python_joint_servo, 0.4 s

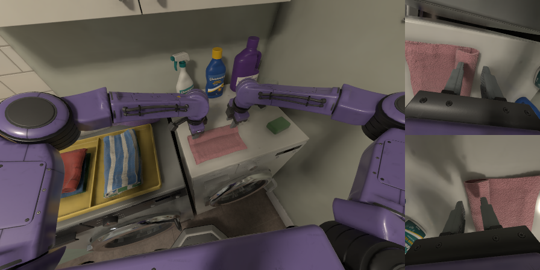R joints 115 47 58 101 -65 -74 -29, 565 -210 68, 26 5 -96, -95 -18 -26, 33. L joints 111 7 65 86 -58 -83 21, 529 -29 67, 25 6 -97, 95 19 26, 35. Torso joints 706. Base. Head -8 52. Camera 125 -11 565, 61 -9 -79, -14 -99 0
right.servo_j([2.015, 0.820, 1.016, 1.771, -1.131, -1.293, -0.499])
right.gripper.move(0.033)
left.servo_j([1.943, 0.117, 1.142, 1.505, -1.017, -1.449, 0.373])
left.gripper.move(0.035)
torso.move(0.706)
base.move(0.000, 0.000, 0.000)
head.move(-0.140, 0.909)

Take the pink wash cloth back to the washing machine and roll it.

right.servo_j([1.918, 0.536, 1.028, 1.367, -0.686, -1.607, -0.599])
right.gripper.move(0.038)
left.servo_j([1.763, 0.011, 1.243, 1.071, -0.673, -1.687, 0.126])
left.gripper.move(0.039)
